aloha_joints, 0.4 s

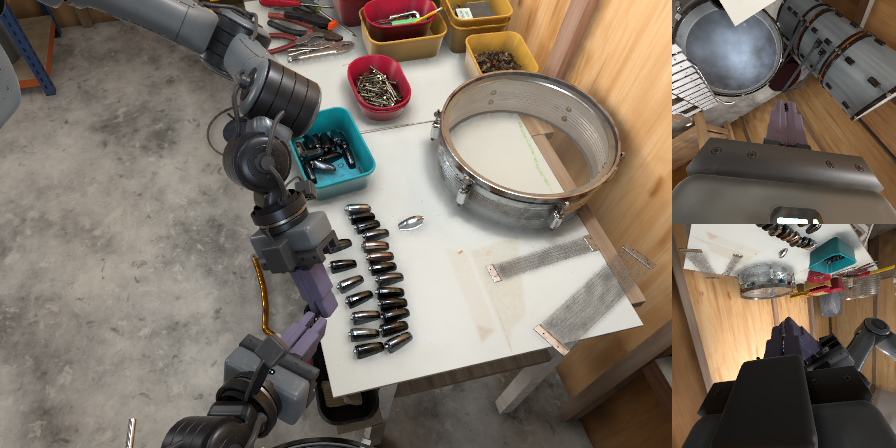R joints 27 30 -26 100 -63 -3 -144, 514 -31 308, 23 88 -41, -97 23 -5, 7. L joints 43 26 -47 110 -71 -48 37, 518 7 300, 50 -43 -76, 84 3 54, 3. Torso joints 664. Base. Camera 613 -285 939, -14 54 -83, 97 25 0
[0.747, 0.447, -0.816, 1.920, -1.239, -0.833, 0.643, 0.04, 0.465, 0.516, -0.450, 1.738, -1.100, -0.044, -2.520, 0.07, 0.664, 0.000, 0.000, 0.000]

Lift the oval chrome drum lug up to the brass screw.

[0.747, 0.448, -0.816, 1.921, -1.240, -0.833, 0.644, 0.22, 0.464, 0.516, -0.449, 1.739, -1.099, -0.046, -2.519, 0.00, 0.664, 0.000, 0.000, 0.000]
